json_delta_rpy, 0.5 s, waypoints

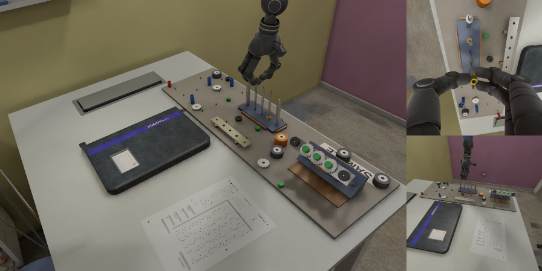R 696 -727 153, -1 13 -99, -69 71 10, 6, tips 0 -17 159, 15 9 159, -15 14 161. Base. Camera -231 -836 705, 72 25 -65, 27 -96 -7

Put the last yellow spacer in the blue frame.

{"arm": {"position": {"x": -0.3, "y": 0.4, "z": -9.8}, "rotation": {"roll": 0.0, "pitch": 0.0, "yaw": -0.1}, "grip": 0.00, "thumb": {"thumb_x": 0.0, "thumb_y": 2.3, "thumb_z": -1.2}, "index": {"index_x": 0.0, "index_y": 0.3, "index_z": 0.4}, "middle": {"middle_x": 0.0, "middle_y": -3.2, "middle_z": -1.5}}}
